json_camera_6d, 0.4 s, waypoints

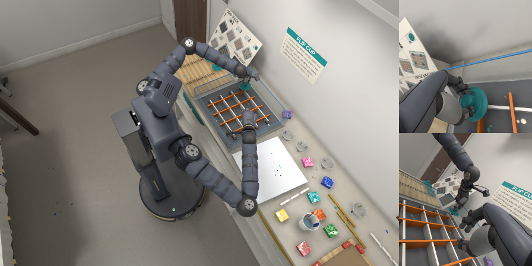R 250 -91 1341, 7 -9 99, 10 -99 -10, 18, tips 15 30 125, 24 63 125, 7 63 126, -10 40 66, -21 39 59. L 295 -319 1538, 1 51 86, -52 74 -43, 20, tips 15 -29 124, 23 -65 125, 7 -64 125, -10 -43 56, -22 -42 51. Base. Camera 1274, 0 -50 -87
{"right": {"position": [0.250, -0.091, 1.341], "rotation": [-0.992, -0.105, 0.064, 0.099, -0.990, -0.095], "gripper": 0.018, "thumb": [0.015, 0.030, 0.125], "index": [0.024, 0.063, 0.125], "middle": [0.007, 0.063, 0.126], "ring": [-0.010, 0.040, 0.066], "little": [-0.021, 0.039, 0.059]}, "left": {"position": [0.295, -0.319, 1.538], "rotation": [0.853, 0.442, -0.276, -0.521, 0.737, -0.429], "gripper": 0.020, "thumb": [0.015, -0.029, 0.124], "index": [0.023, -0.065, 0.125], "middle": [0.007, -0.064, 0.125], "ring": [-0.010, -0.043, 0.056], "little": [-0.022, -0.042, 0.051]}, "base": [0.000, 0.000, 0.000]}

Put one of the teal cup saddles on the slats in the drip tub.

{"right": {"position": [0.249, -0.091, 1.341], "rotation": [-0.992, -0.105, 0.065, 0.099, -0.991, -0.095], "gripper": 0.018, "thumb": [0.015, 0.030, 0.125], "index": [0.024, 0.064, 0.125], "middle": [0.007, 0.063, 0.126], "ring": [-0.010, 0.040, 0.066], "little": [-0.021, 0.039, 0.059]}, "left": {"position": [0.295, -0.302, 1.568], "rotation": [0.852, 0.444, -0.280, -0.524, 0.737, -0.428], "gripper": 0.006, "thumb": [0.017, -0.042, 0.120], "index": [0.022, -0.056, 0.122], "middle": [0.006, -0.059, 0.123], "ring": [-0.010, -0.042, 0.056], "little": [-0.021, -0.041, 0.052]}, "base": [0.000, 0.000, 0.000]}
